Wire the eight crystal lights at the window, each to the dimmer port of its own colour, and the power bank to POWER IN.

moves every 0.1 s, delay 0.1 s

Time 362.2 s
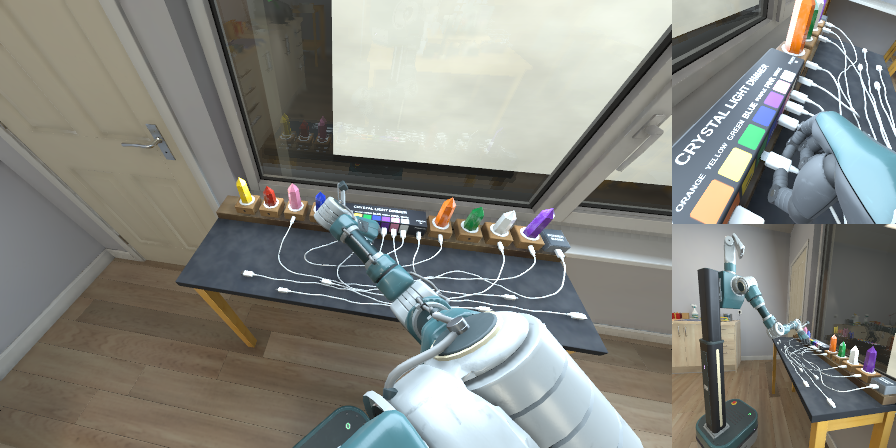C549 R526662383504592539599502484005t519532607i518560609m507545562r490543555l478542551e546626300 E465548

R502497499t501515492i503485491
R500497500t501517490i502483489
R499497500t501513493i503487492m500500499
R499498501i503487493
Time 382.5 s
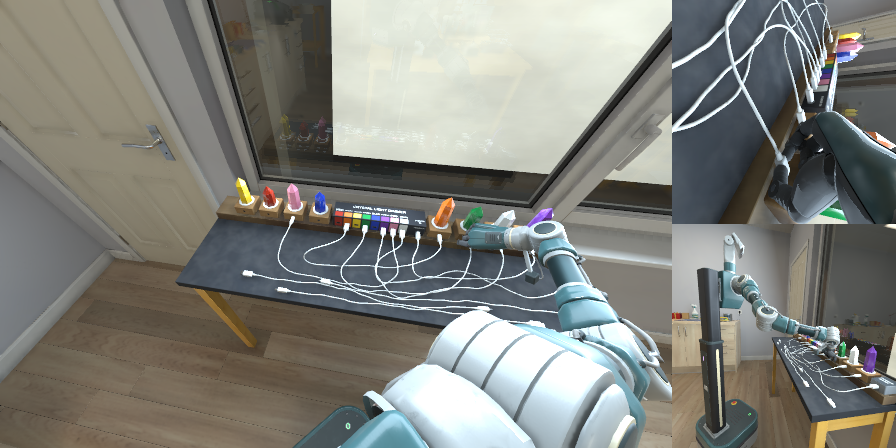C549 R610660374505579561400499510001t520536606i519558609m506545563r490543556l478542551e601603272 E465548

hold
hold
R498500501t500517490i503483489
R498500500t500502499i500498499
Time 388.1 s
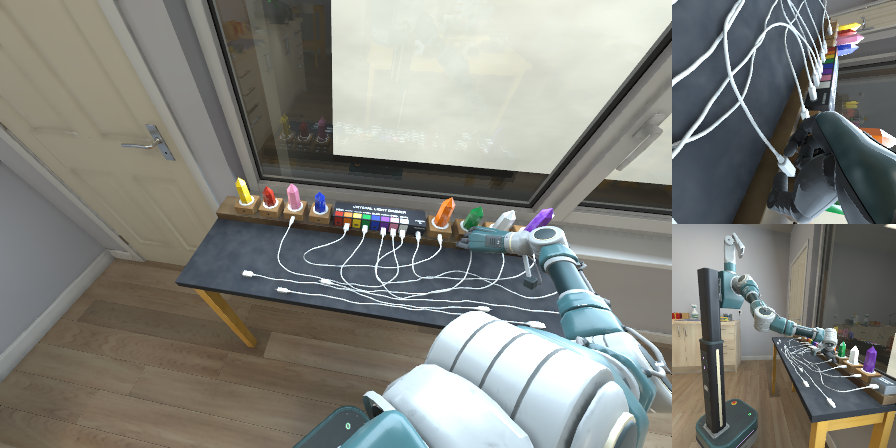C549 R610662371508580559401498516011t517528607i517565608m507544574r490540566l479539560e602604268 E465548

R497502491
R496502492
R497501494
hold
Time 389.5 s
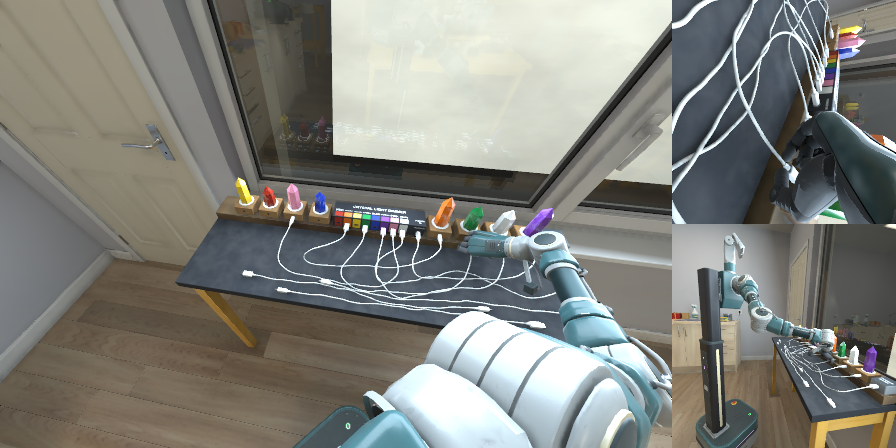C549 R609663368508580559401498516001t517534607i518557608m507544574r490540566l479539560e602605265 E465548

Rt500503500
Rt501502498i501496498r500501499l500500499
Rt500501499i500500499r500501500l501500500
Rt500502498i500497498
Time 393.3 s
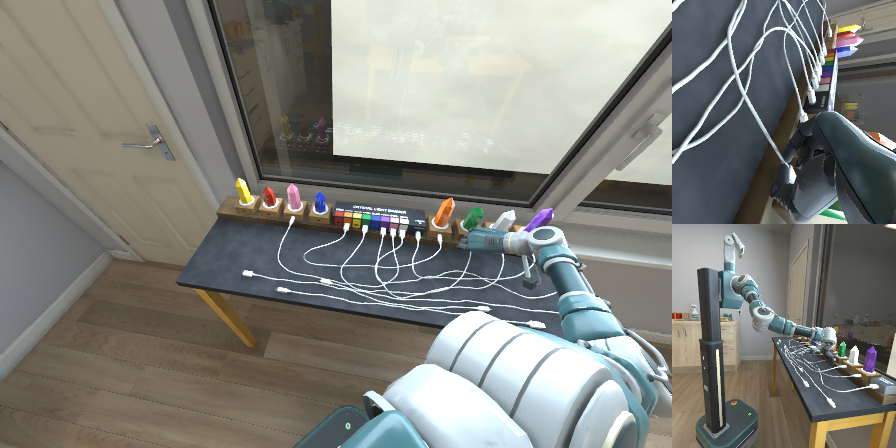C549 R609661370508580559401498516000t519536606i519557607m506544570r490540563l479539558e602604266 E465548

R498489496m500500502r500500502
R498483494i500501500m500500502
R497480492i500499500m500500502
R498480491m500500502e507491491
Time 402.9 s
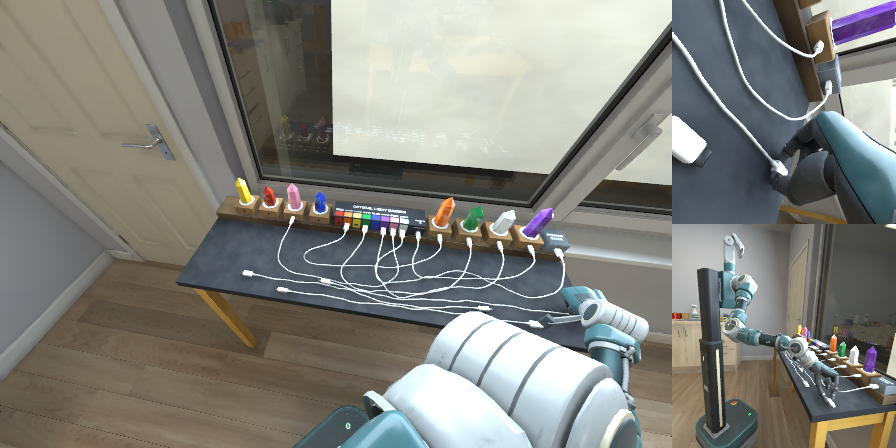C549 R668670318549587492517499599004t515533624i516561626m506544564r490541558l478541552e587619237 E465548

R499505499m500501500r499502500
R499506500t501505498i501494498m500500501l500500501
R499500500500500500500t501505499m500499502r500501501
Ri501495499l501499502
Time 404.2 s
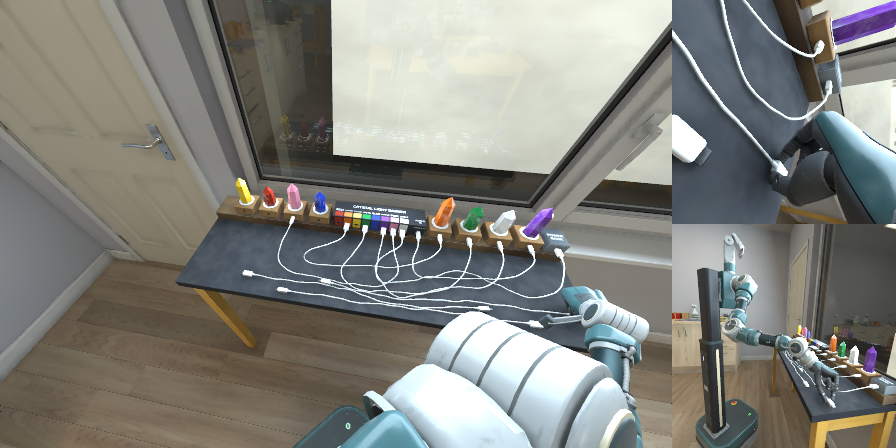C549 R668670318550586492517500599004t515533624i516560626m507544566r490542559l479541553e587619237 E465548

R498501500t502516495i503484494r500501498
Rm500501498r500501498
Rt501514496i502486495
Rt501516495i502484494l500501499
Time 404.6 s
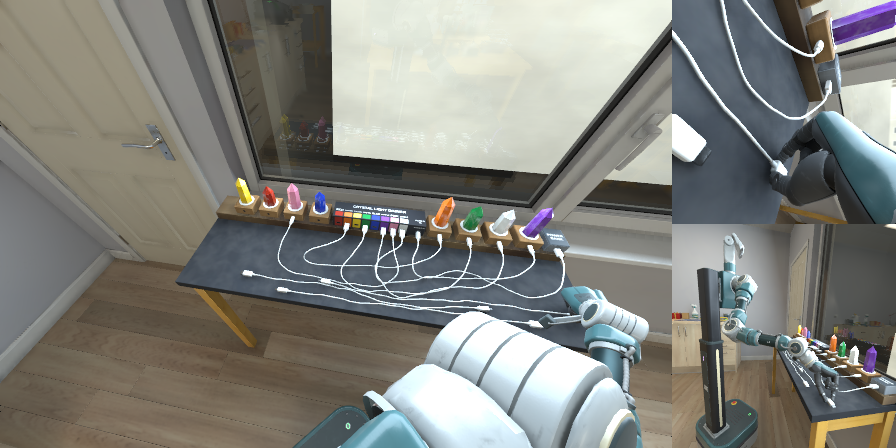C549 R668671318550586492517500599004t515533624i516560625m507545563r490543556l478541551e587619237 E465548

hold
Rt502516495
hold
R499495501
R500485504
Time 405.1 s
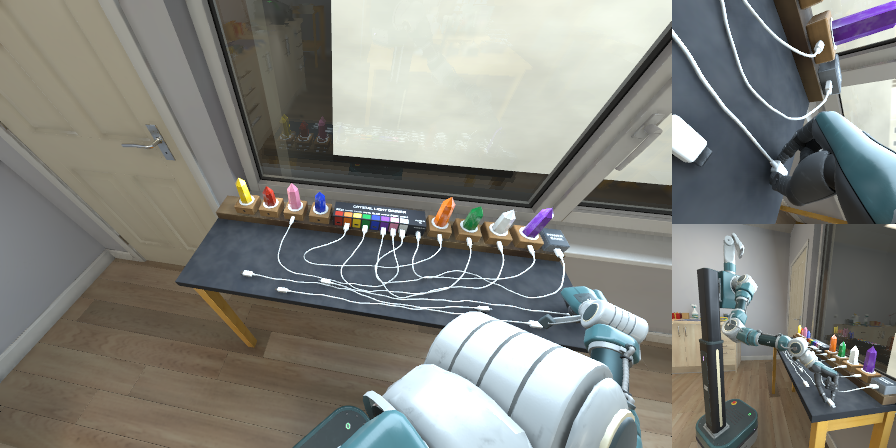C549 R668670318549587491517500599004t515533624i516560625m507545563r490543556l478542551e586619237 E465548

R501470509500496500500t501513496i502487496
R500458513500491500500t501509498i501491498m500500499
R496455520500487500500t501507498i501493498m500499500
R487460529500486500500m500500501l501499501
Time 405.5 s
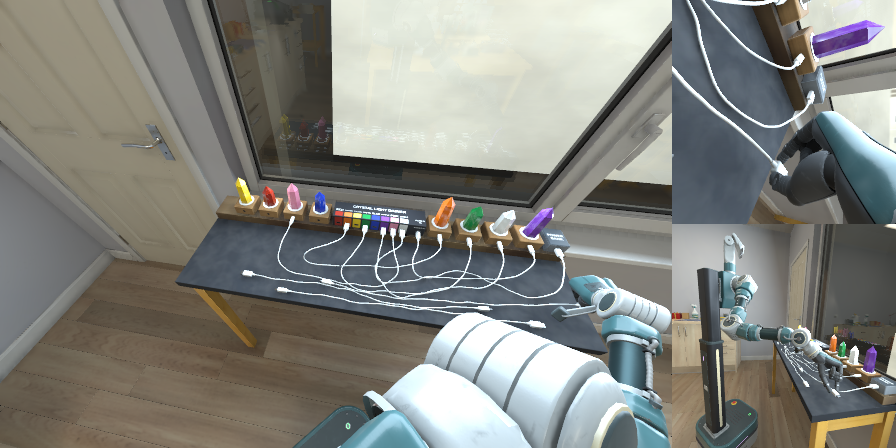C549 R668656323550587497507500600005t515533624i515560626m507545563r490543556l478542551e593613236 E465548

R476472538500485500500r500500501e513490514
R467486542500485500500m500500501e506498517
R459496540500485500500
R453499534500485500500
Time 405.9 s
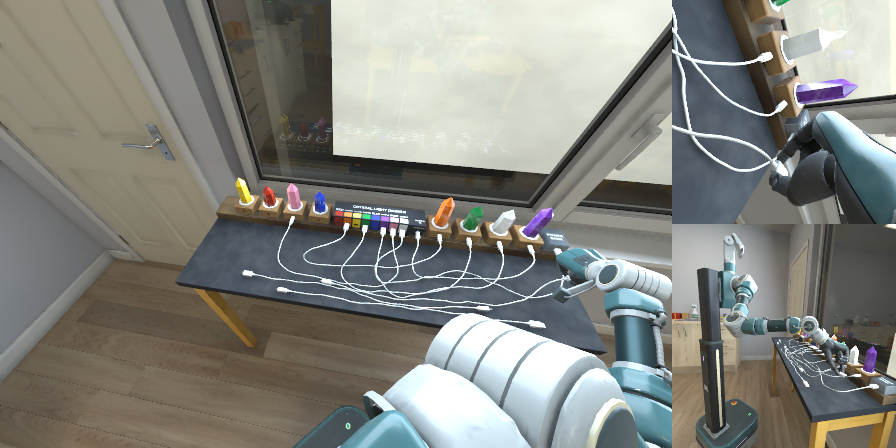C549 R654649340550586508483500599005t515533624i515560626m507545564r490543557l479541552e596611240 E465548

R448500526501485500500
R444500520501485500500
R443500516501486500500
R443500515500485501500
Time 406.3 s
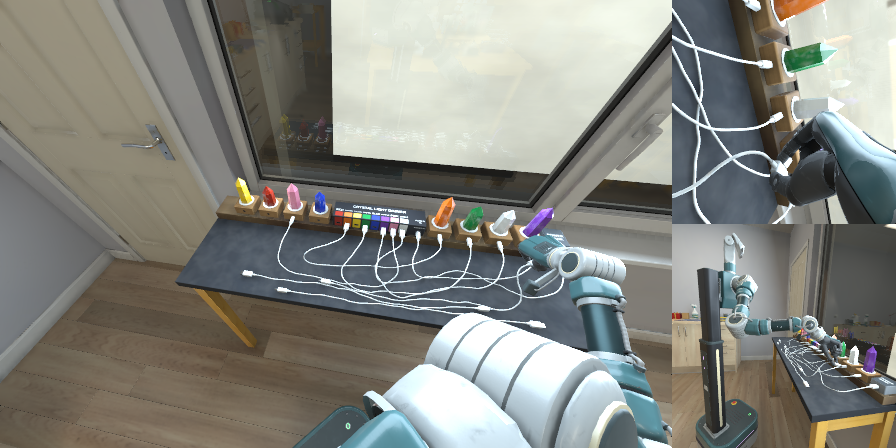C549 R635649348548586518466499594005t515533624i515560626m507545564r490543557l479541552e594613240 E465548

R443500515500485501500
R443500515500485500500t501509497i502491497
R443500514500486500500t501507498i501492498r500500499e495506506
R443500514500485500500e496506509
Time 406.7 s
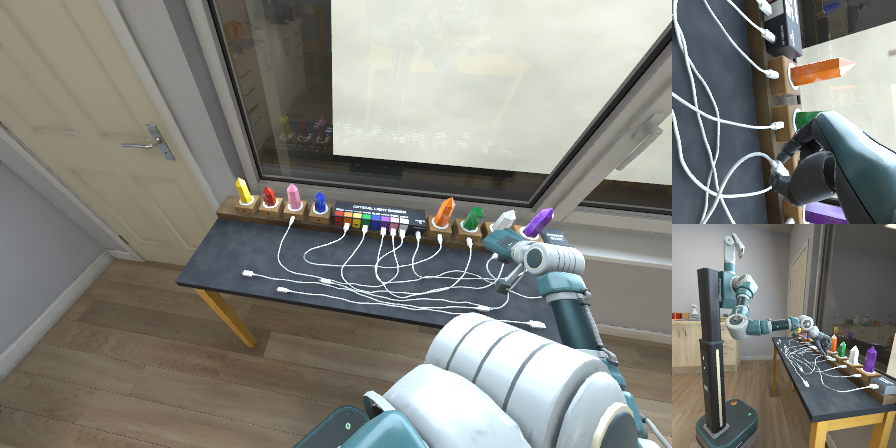C549 R613649354544586527448500585005t515533624i516560626m507545564r490543557l479541552e593615241 E465548

R443500515500485501500
R444500515500485501500r500500501
R444500515501485501500
R444500514501485500500
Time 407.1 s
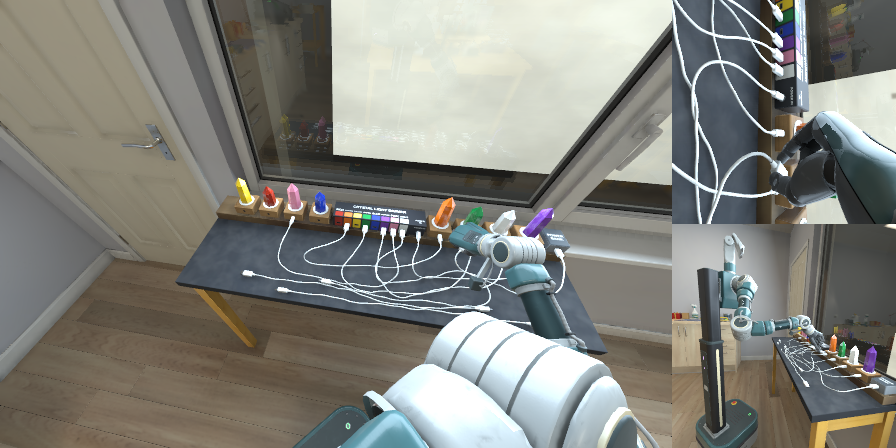C549 R590649360537586536431499572005t515533624i515560626m507545564r490543557l479541552e592616245 E465548

R443500515500485500500
R443500515500485500500t501508498
R444500515500485500500
R444500514500485500500t501509498i502490497r500500499
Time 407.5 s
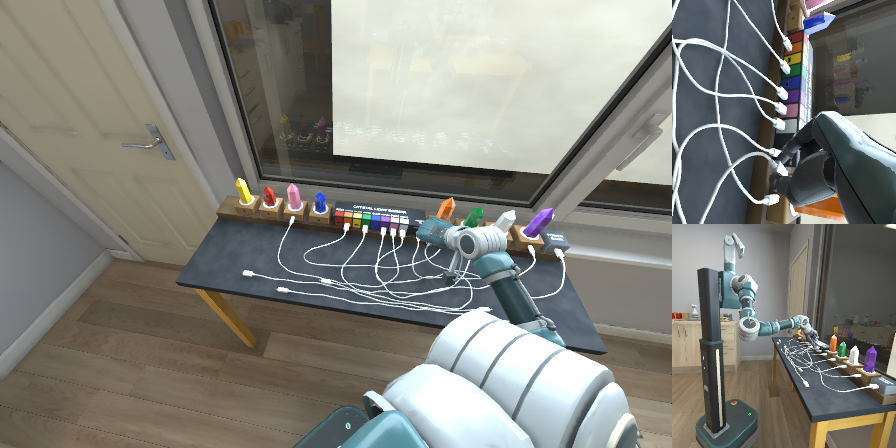C549 R565649367528586544416500555005t515533624i515560626m507545564r490543558l479541552e592617254 E465548

R444500514500485501500t500507498i501492497e494504530
R444500514500485501500t501509498i502490497
R446501514500486501500t501507498i501492498m500500499
R450502514501485500500t501508498
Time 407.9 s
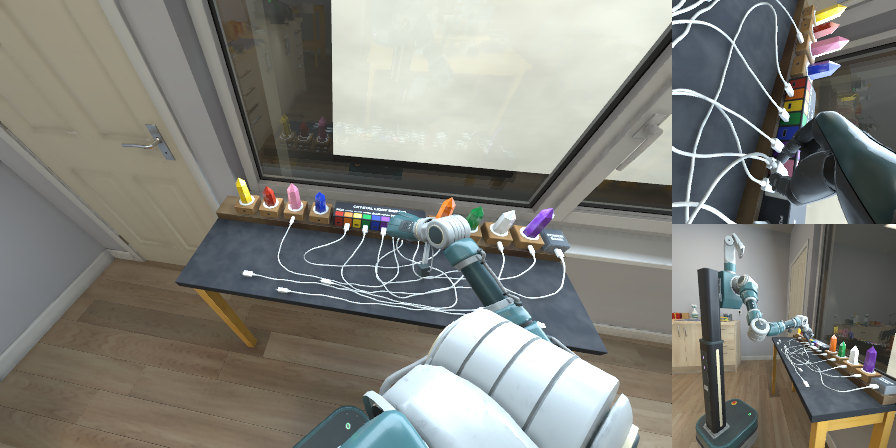C549 R543650372518586548407499537005t515533624i516560626m507545563r490543557l479541552e589619267 E465548

R458507512501485500500t501510497i501490497
R470513510501485500500t502512497i502488496
R482517507500488500500t501513496i502487495l500501499
R492518505500493500500t502515496i503486495r499501499
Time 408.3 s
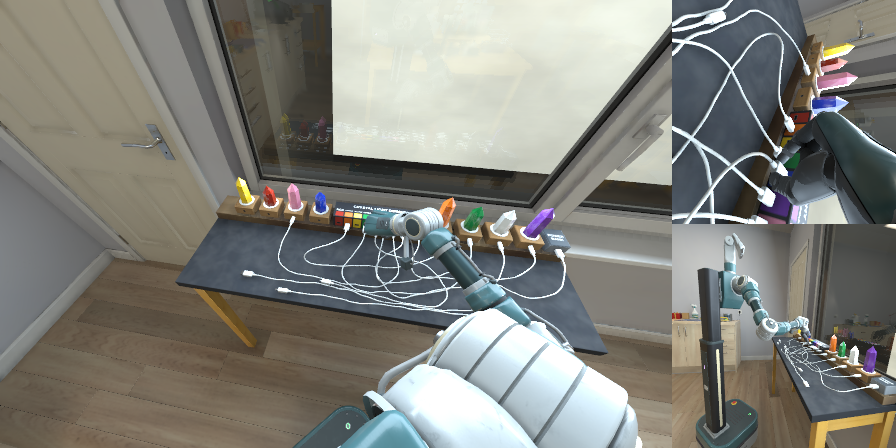C549 R532654376510585551402500520004t515533624i516560626m507545563r490543557l479541551e587618276 E465548

R498514502t501510497i501491497
Rt501507498i501493498
R500501499m500500501r500499500l500499501
Rr500499501
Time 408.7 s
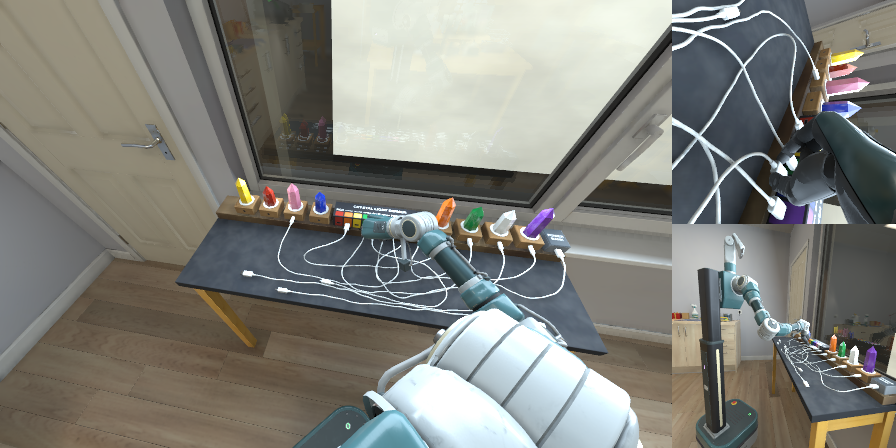C549 R531658378509585551402500518005t515532624i516560626m507545563r490543556l478542551e586618277 E465548

Rt501508498
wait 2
R500499498
R500499497
hold
R500499498
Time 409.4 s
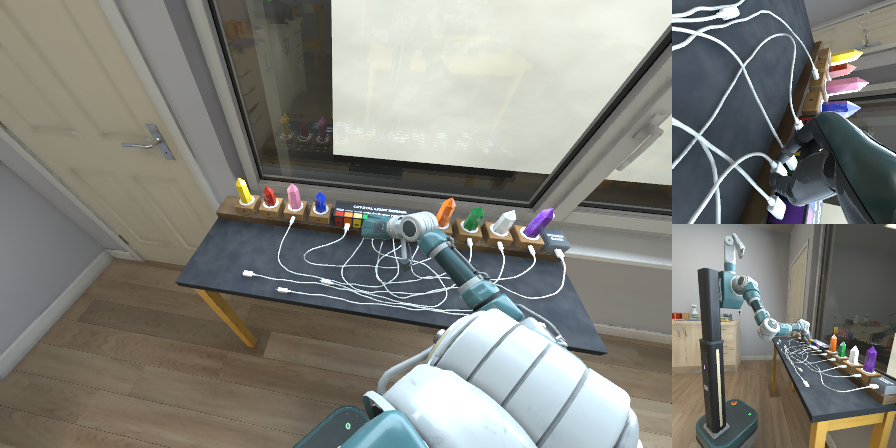C549 R531658377509585551402499518005t515533624i516560626m507545564r490542557l478541552e587618277 E465548

hold
hold
R503499501501500501500
R505499504501500502500e499501500
R505499505
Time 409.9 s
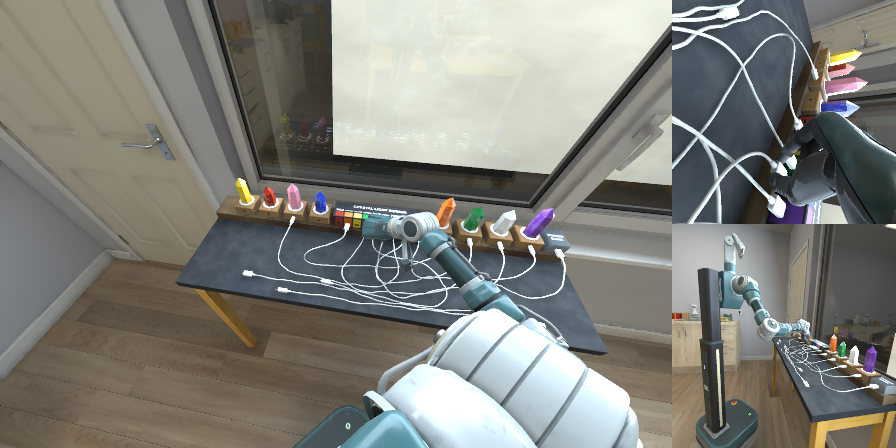C549 R533658378508585552402498518005t515533624i516560626m507545564r490542557l478541552e587618277 E465548

R502499503
R501499502
R500499502
R500499502
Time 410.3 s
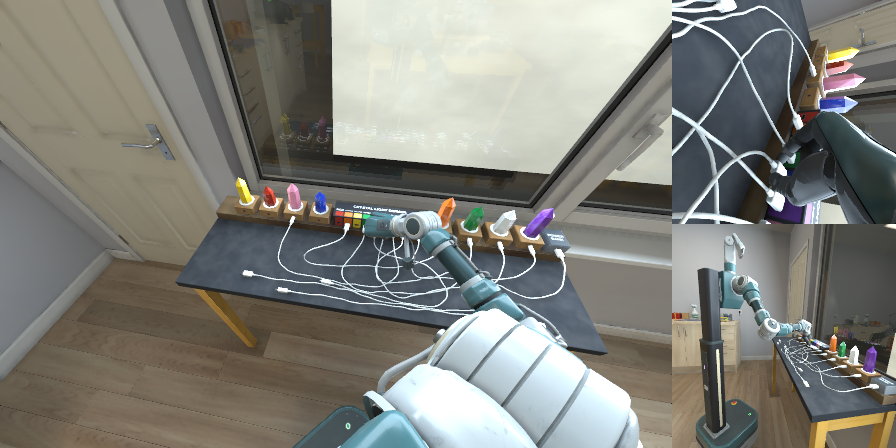C549 R533658380507585552402497518005t515533624i516560626m507545564r490542557l478541552e586618278 E465548

R500499502
R500499502
R501499502
Rt501510497i501490497
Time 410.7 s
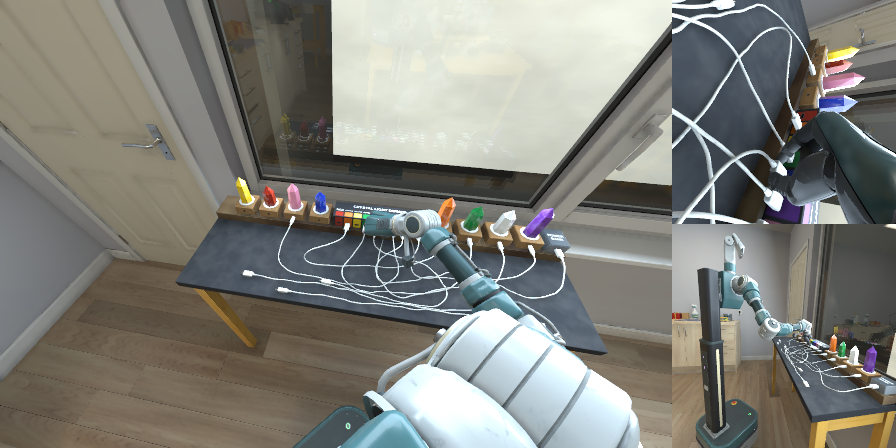C549 R533658381507585552402497518005t516533624i516560626m507545564r490542557l478541552e586618279 E465548

Rt500512496i501489496m500500499r500501499
Rt500513496i501487495
Rt500514496i502485495l500501499
Rt501515495i503484494
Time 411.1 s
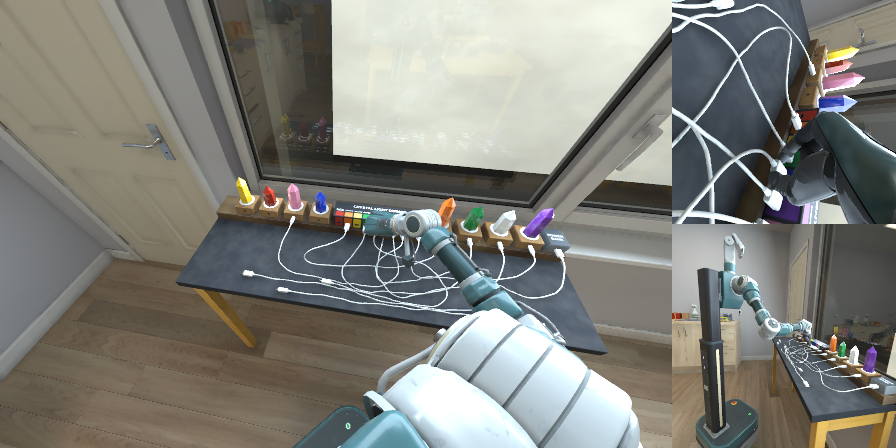C549 R533658381507585552402497518004t516534624i516560625m507545563r490543556l478541551e586618279 E465548

R501500502
Rt500515495
R501499503500499500500l501500500
R501499504
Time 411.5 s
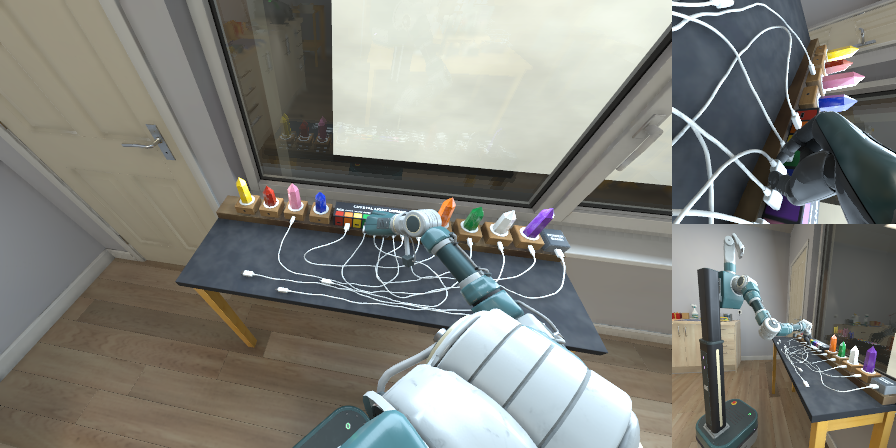C549 R534658381506585552401497517004t517534624i516560625m507545563r490543556l478542551e586618280 E465548

R502499504501499500500
hold
hold
hold
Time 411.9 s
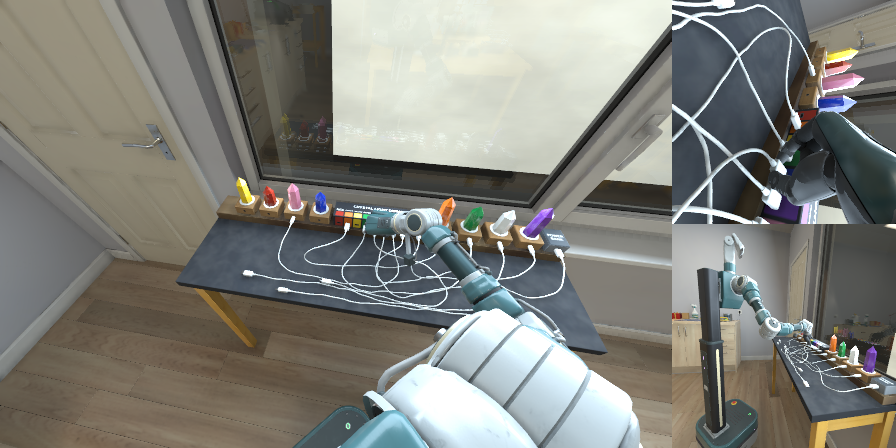C549 R534658382506585552401497516004t517534624i516560625m507545563r490543556l478542551e586617280 E465548

R501499504500500499500t501524490i504475489m500500501l500499501
R501499505500499499500t503535483i507464481
R502499506t502536482i507464480
R502500506501499500500i508464480m500501499l501500500
R502500506
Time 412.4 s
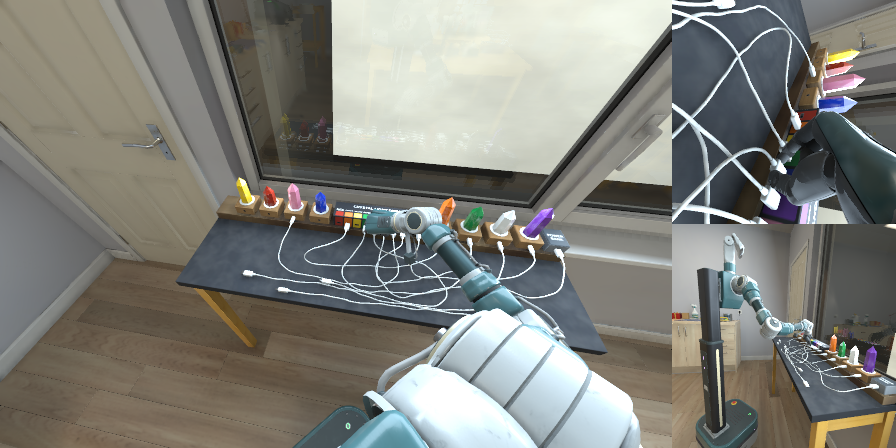C549 R534658382505586551401498515002t517535624i516560625m507545564r490543556l478541552e586617282 E465548

R502499507
hold
R502500506501500499500
hold
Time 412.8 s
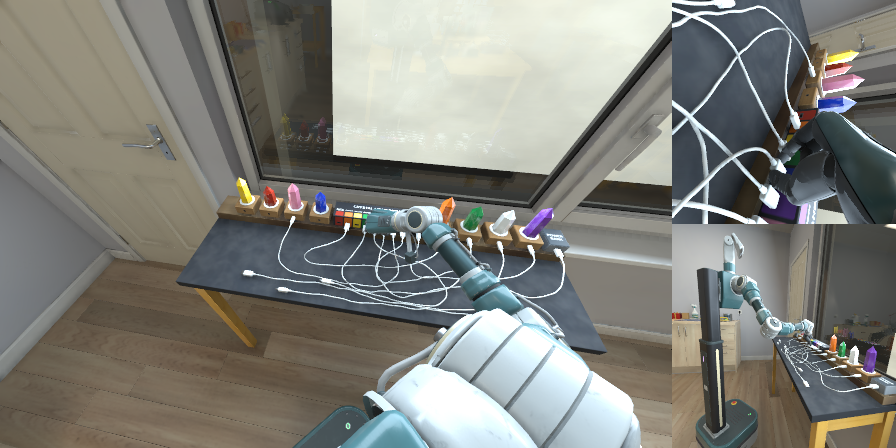C549 R534657383505585552401497514003t517535624i516560625m507545563r490543556l478541551e586617282 E465548

hold
hold
R501499501t501527488i506471486
R500499500t500510497i502490497
R500500498t500499500i500501500
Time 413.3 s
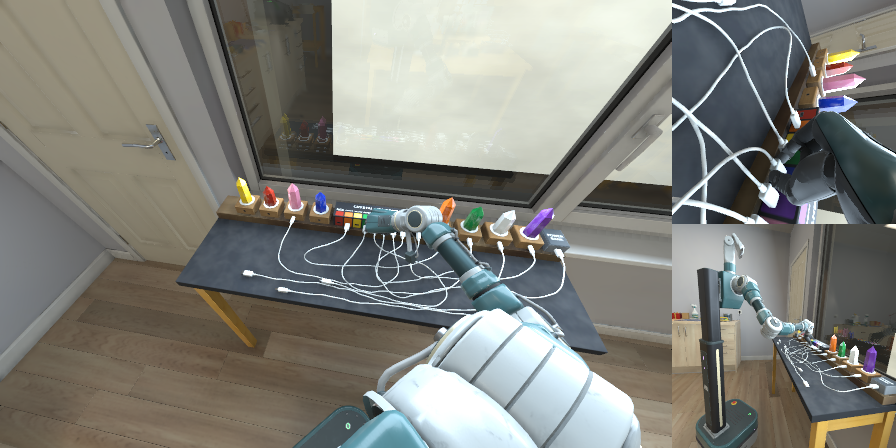C549 R534658383505585552401498513003t517535624i516560625m507545563r490543556l478541551e587616282 E465548

R499499497t500499500i500501500
R499492495t500498500i499501500
R498484493t501497500i500501500
R498477491t500498500
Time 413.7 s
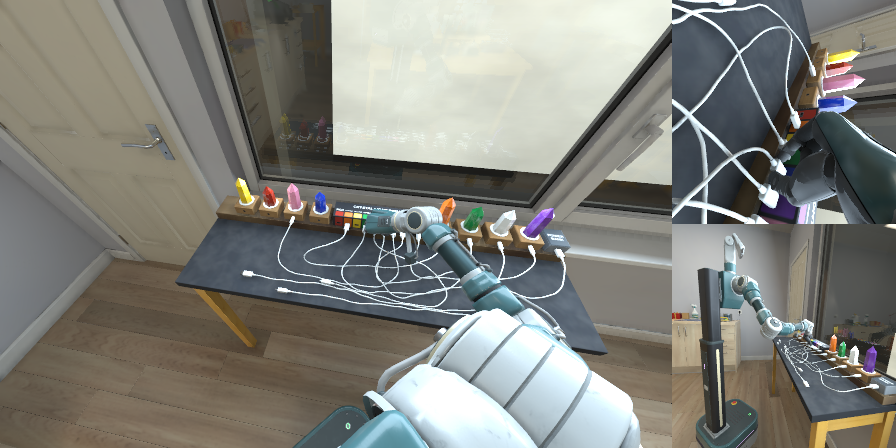C549 R533655381505585552401498514007t517532624i515563626m507545563r490543556l478541551e587616280 E465548

R498479490t499498500m500500502r500499502l500499502
R499486493m500498507r500497504l500499503
R499494496m500499504r500499503
Rt499499500m499499506r500497504l501499505
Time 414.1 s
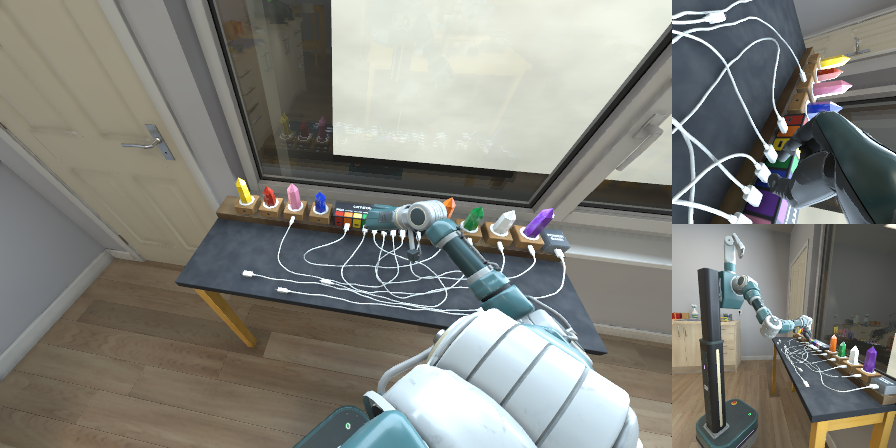C549 R533649379506585552401498514009t516530624i516564626m507544567r490541559l478540554e589614280 E465548

Rm499501504r500498504
Rl501499504
R500497494500500501500m500500502r500500502l500500502
R501494486500501502500m500500502r500500502
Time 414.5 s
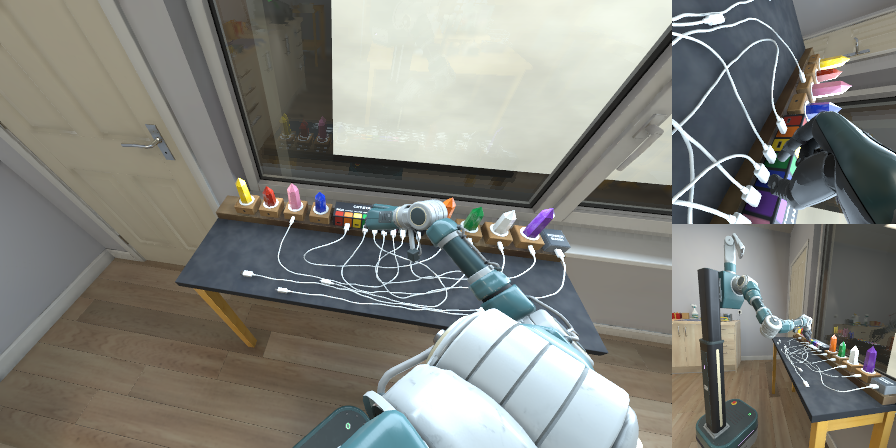C549 R533649379506585552401498514010t516530624i516564626m506545571r490539564l479539558e590614279 E465548

R503492482498505504500l500500501
R505493484495511506500m500500502r500501501
R506495487493515509500r500501501
R508496488492516510500
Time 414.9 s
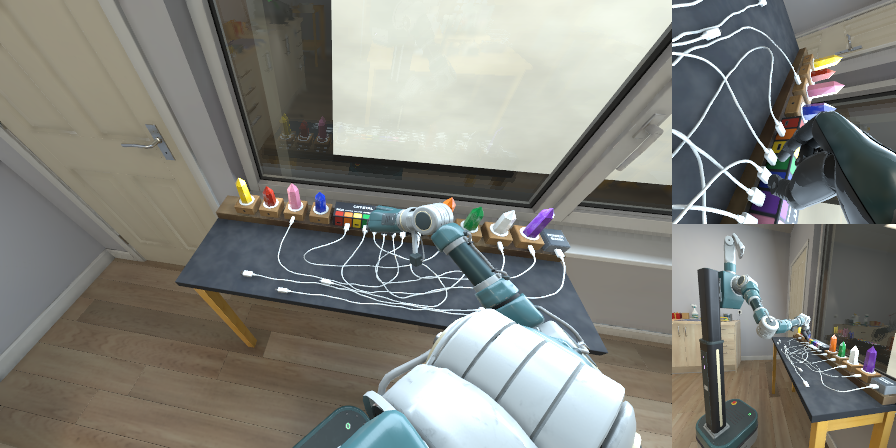C549 R535647372505588547404491527009t516530624i516564626m506544574r490540565l478539560e590616273 E465548

R510496487492516510500
R511496486493516510500
R511496486493516510500e492511480
R511496485492516510500
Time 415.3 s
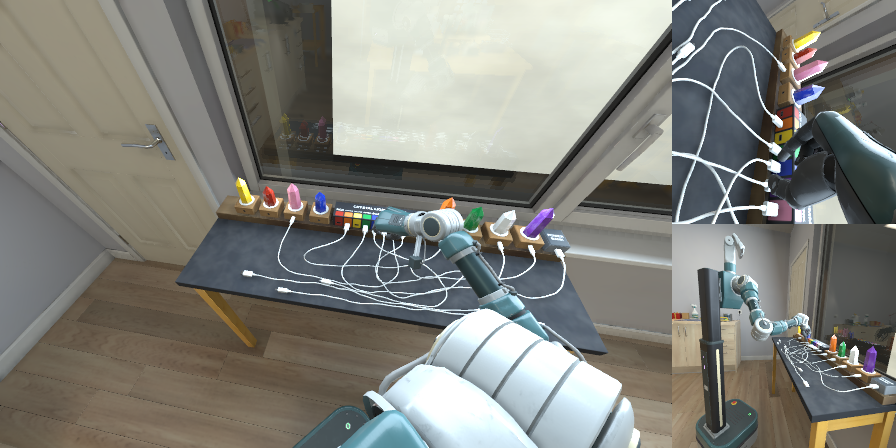C549 R539646368501593538413483546009t516530624i516564626m506544574r490540566l478539560e588620264 E465548

R511496485492516510500
R511496485492516509500
R512496486493516509500
R512496486493516510500
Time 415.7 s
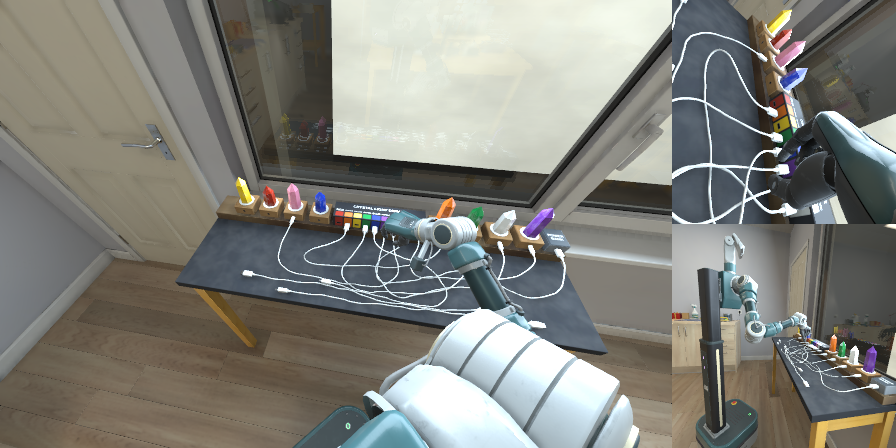C549 R544644361495596526430478568009t516530624i516564626m506544574r490540566l478539560e585623257 E465548

R512496485493516510500
R512496485492516510500
R512497485492516510500
R512497486492516510500
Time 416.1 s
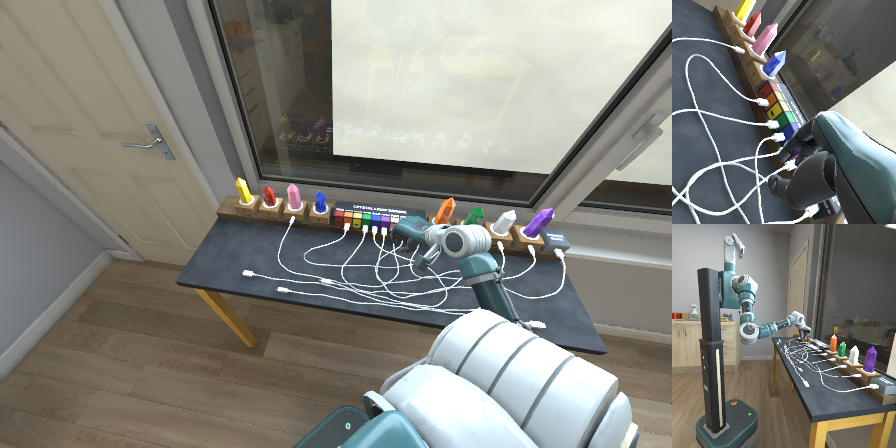C549 R549643355486597518451478584009t516530624i516564626m506544574r490540566l478539560e582625250 E465548

R511497486492516509500
R511496487493516509500
R510497487493516510500
R510497488492516510500
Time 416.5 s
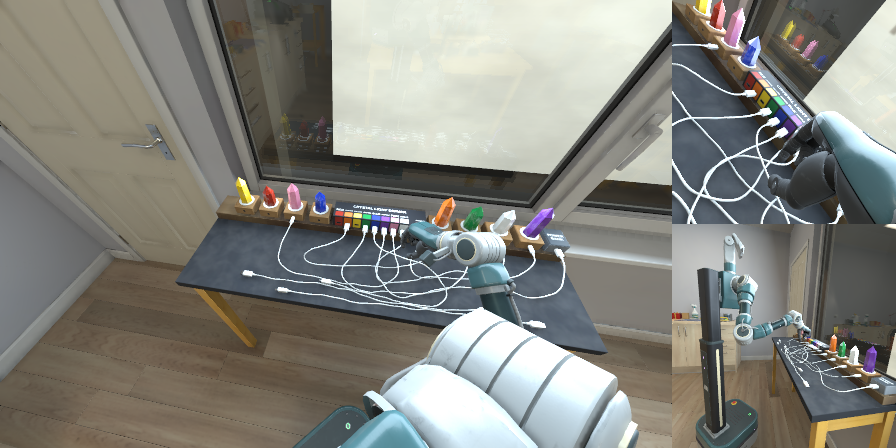C549 R553642350478597512471481594009t516530624i516564626m506544574r490540566l478539560e578627244 E465548

R509498489492516510500
R509498489492516510500
R508498490493516510500
R508498490493516509500
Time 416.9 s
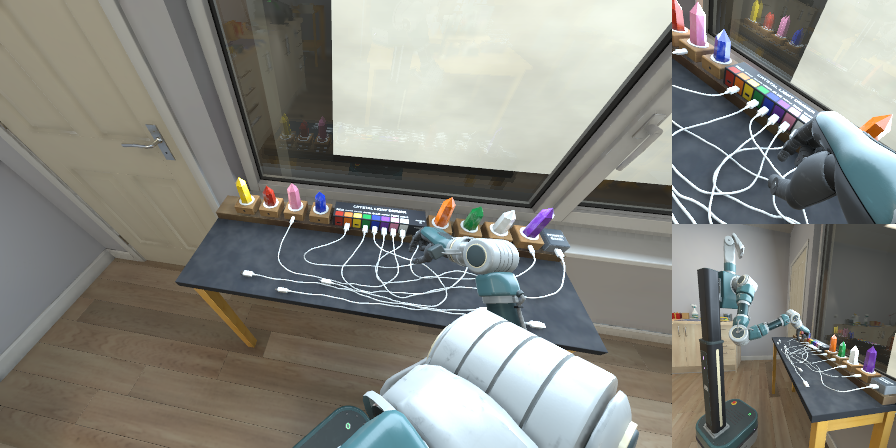C549 R556641346466594508495490599009t516530624i516564626m506544574r490540566l478539560e574629241 E465548

R508498490493515509500
R509497489494513508500
R507498490495509505500
R503499494
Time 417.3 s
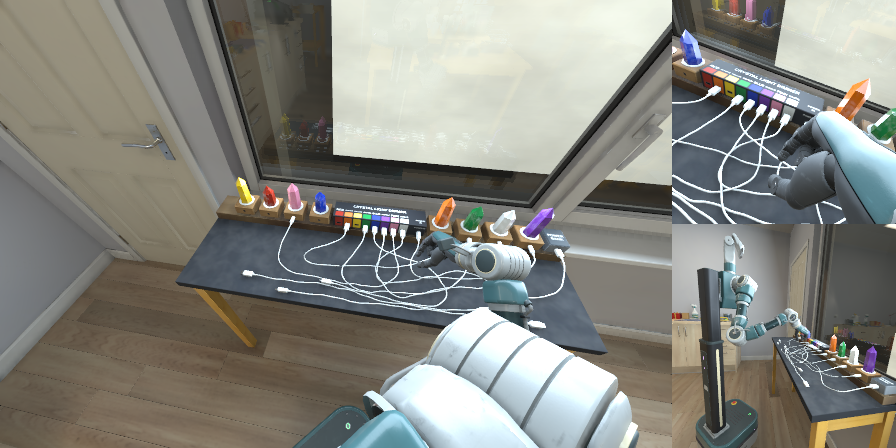C549 R560640342457590507516500599009t516530624i516564626m506544574r490540566l478539560e571630238 E465548

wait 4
R499500500
hold
hold
hold
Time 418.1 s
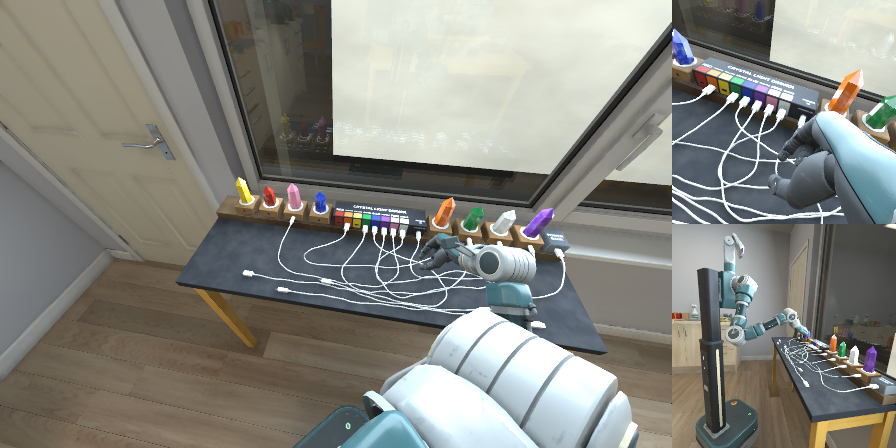C549 R560640341456590507517501598009t516530624i516564626m506544574r490540566l478539560e571630238 E465548

R499500500 B502502500
B508508500
B518518500
R496499500500500500500 B529529500
B537537500
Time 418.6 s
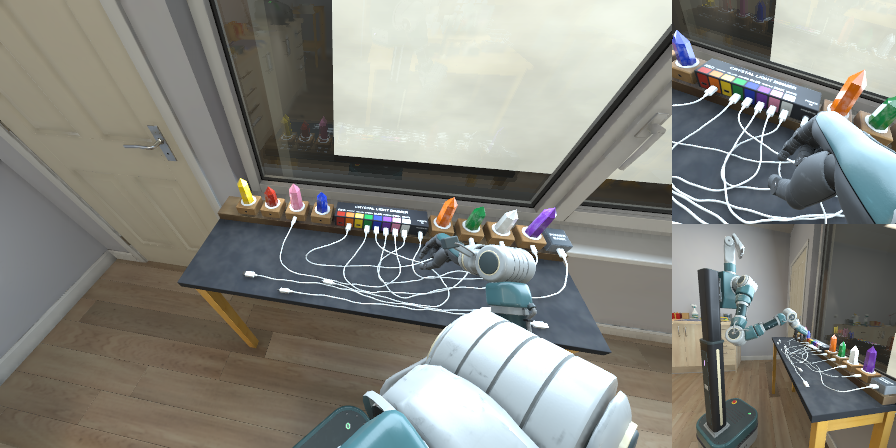C549 R559640341456590507517501598009t516530624i516564626m506544574r490540566l478539560e567630239 E465548

B543543500
B547547500
B548548500
B547547500
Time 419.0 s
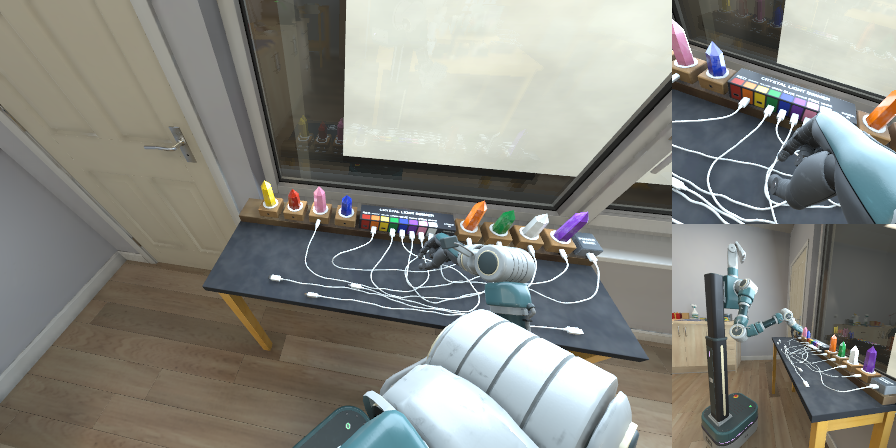C549 R560640341456590507517501598009t516530624i516564626m506544574r490540566l478539560e567630238 E465548

B544544500
B540540500
B533533500
B525525500
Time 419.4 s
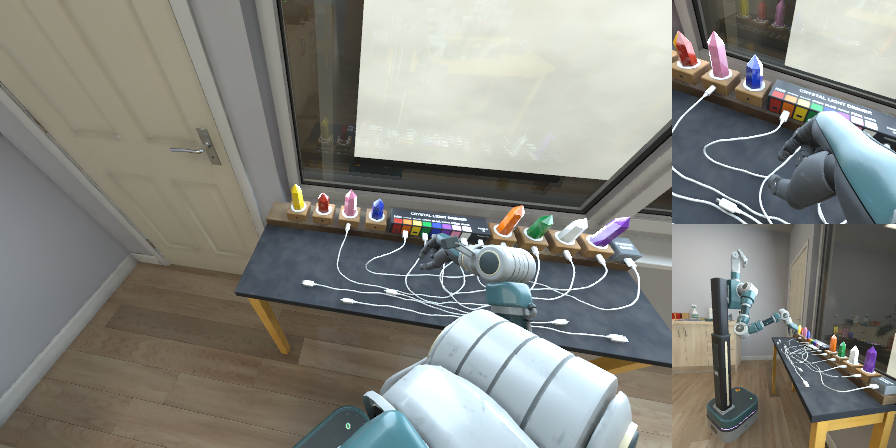C549 R561640341456590506517501598009t516530624i516564626m506544574r490540566l478539560e572630238 E465548

B515515499
hold
hold
hold
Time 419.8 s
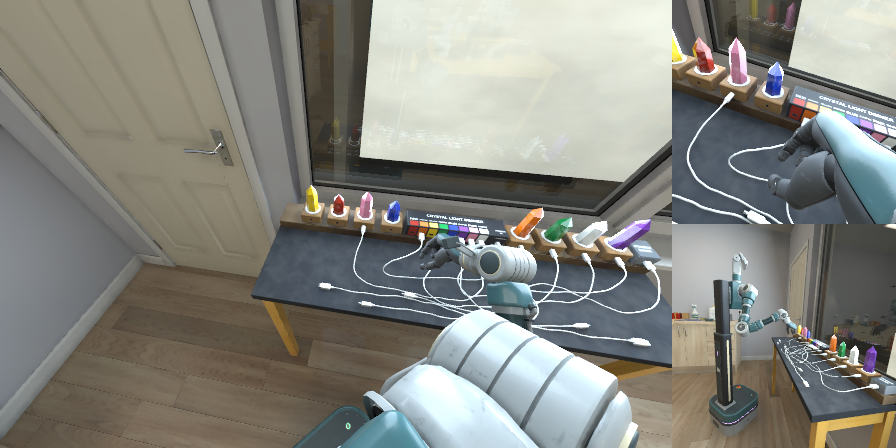C549 R561640341456590507517501598009t516530624i516564626m506544574r490540566l478539560e573630238 E465548

hold
hold
hold
hold
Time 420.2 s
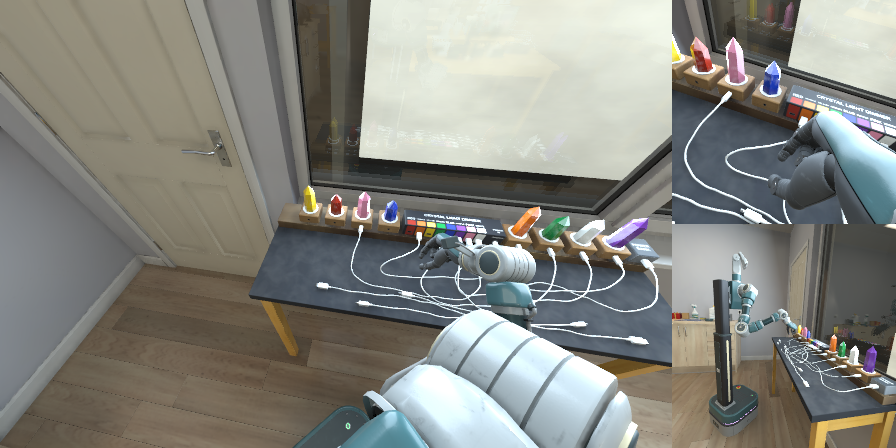C549 R560640341456590507517501598009t516530624i516564626m506544574r490540566l478539560e571630238 E465548

hold
hold
E495500
E476500
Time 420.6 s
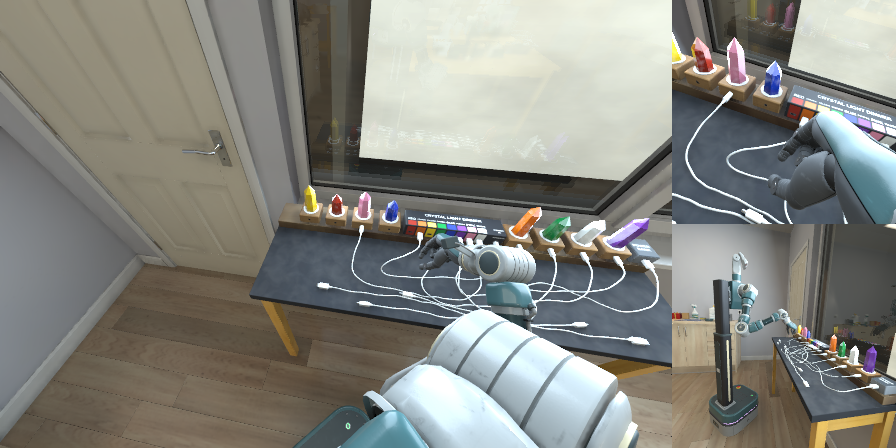C549 R560640341456590506517501599009t516530624i516564626m506544574r490540566l478539560e571630238 E465548

E447500
E421500
E414500
E431500
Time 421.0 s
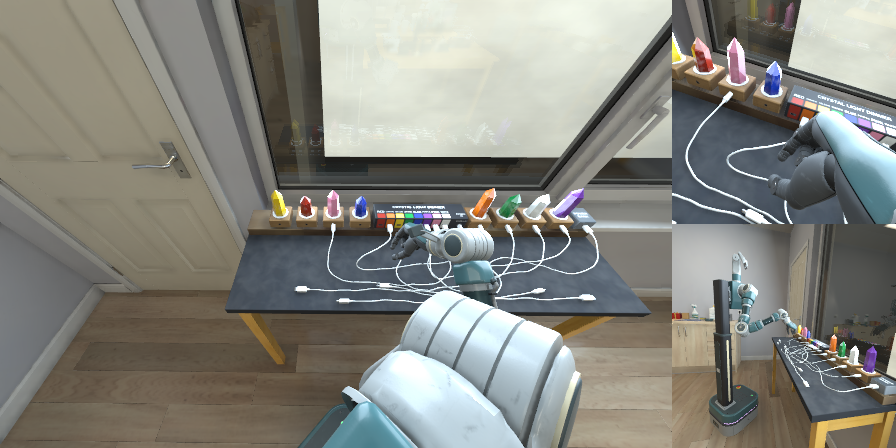C549 R530640352456590495492501600009t516530624i516564626m506544574r490540566l478539560e567630255 E451548

hold
hold
hold
hold
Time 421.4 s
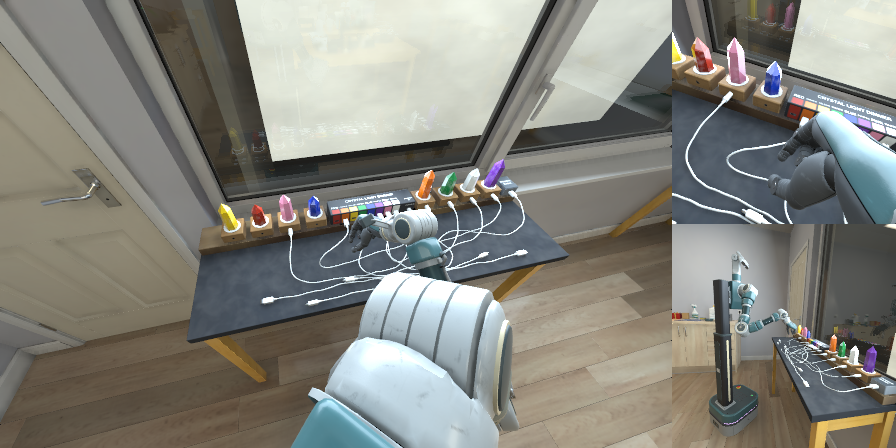C549 R513640355457590489478501598009t516530624i516564626m506544574r490540566l478539560e563630264 E443548

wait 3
Rt499499501i499503501
Rt499489502i498514502
Rt499474502i499528501
Rt500465499i500534497
Rt501470497i501527496
